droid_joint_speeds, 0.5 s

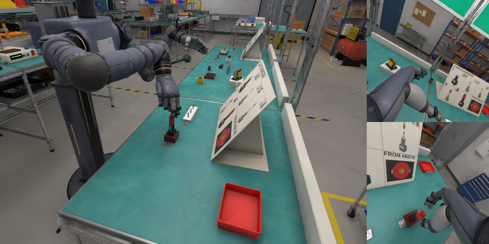R joints 93 42 -92 121 64 -115 131, 476 -212 923, 0 0 -100, 53 -84 0, 32, tips 15 23 124, 24 70 125, 6 71 126, -10 40 66, -21 39 59. L joints 11 30 34 130 69 -83 60, 473 307 1046, 40 -83 -40, -91 -42 -2, 96, tips 15 12 123, 21 -106 124, 4 -106 125, -13 -107 122, -28 -104 102. Torso joints 613. Base. Camera 654 -863 1284, -17 84 -51, 98 22 3

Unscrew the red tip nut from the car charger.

[0.09, -0.02, -0.27, 0.01, -0.01, 0.19, 0.12, 0.66, 0.000, 0.000, 0.000, 0.000, 0.000, 0.000, 0.000, 0.000, 0.000, 0.000, 0.000, 0.000, 0.000, 0.000, 0.000, 0.00, 0.00, 0.00, 0.00, 0.00, 0.00, 0.00, 0.00, 0.000, 0.000, 0.000, 0.000, 0.000, 0.000, 0.000, 0.000, 0.000, 0.000, 0.000, 0.000, 0.000, 0.000, 0.000, 0.000, 0.000, 0.000, 0.000]
